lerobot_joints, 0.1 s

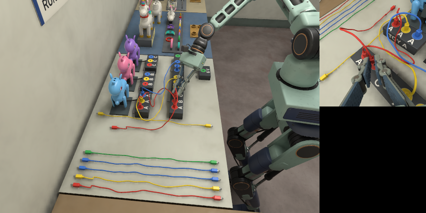R joints 75 69 64 122 -32 22 -68, 484 23 90, 31 65 -69, 90 -43 0, 11. Torso joints 382. Base. Camera 419 800 749, 13 -70 -70, -98 -19 1
{"j1.pos": 75.1, "j2.pos": 69.0, "j3.pos": 63.5, "j4.pos": 121.8, "j5.pos": -31.6, "j6.pos": 21.9, "j7.pos": -68.2, "grip.pos": 8, "t1.pos": 381.7, "forward.pos": 0.0, "left.pos": 0.0, "turn_left.pos": 0.0}

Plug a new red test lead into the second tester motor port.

{"j1.pos": 75.1, "j2.pos": 69.6, "j3.pos": 63.3, "j4.pos": 121.5, "j5.pos": -31.7, "j6.pos": 21.9, "j7.pos": -68.4, "grip.pos": 0, "t1.pos": 381.6, "forward.pos": -0.1, "left.pos": 0.0, "turn_left.pos": 0.0}
